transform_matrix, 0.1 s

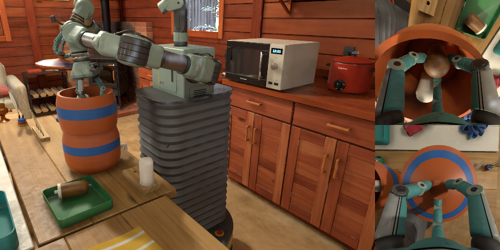R 476 -295 428, 54 2 -84, -39 -88 -27, 28, tips 0 -21 145, 21 13 146, -17 11 145. L 476 44 282, -4 15 -99, 64 76 9, 43, tips 0 29 146, 26 -16 146, -25 -15 146. Base. Camera 794 1104 579, -55 -76 -35, -81 59 0
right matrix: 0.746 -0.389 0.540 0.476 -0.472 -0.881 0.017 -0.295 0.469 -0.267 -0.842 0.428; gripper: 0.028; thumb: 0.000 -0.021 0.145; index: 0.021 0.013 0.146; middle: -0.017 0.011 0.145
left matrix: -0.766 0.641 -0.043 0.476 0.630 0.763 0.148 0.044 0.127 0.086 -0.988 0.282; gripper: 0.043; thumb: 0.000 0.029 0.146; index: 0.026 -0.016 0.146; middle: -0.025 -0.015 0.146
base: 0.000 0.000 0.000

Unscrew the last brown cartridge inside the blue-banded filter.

right matrix: 0.745 -0.389 0.541 0.475 -0.472 -0.881 0.017 -0.295 0.471 -0.268 -0.841 0.430; gripper: 0.013; thumb: 0.001 0.003 0.133; index: -0.020 -0.007 0.114; middle: 0.024 -0.008 0.109
left matrix: -0.766 0.641 -0.043 0.475 0.630 0.762 0.150 0.044 0.129 0.088 -0.988 0.286; gripper: 0.026; thumb: 0.000 0.029 0.145; index: 0.025 -0.016 0.146; middle: -0.024 -0.015 0.146
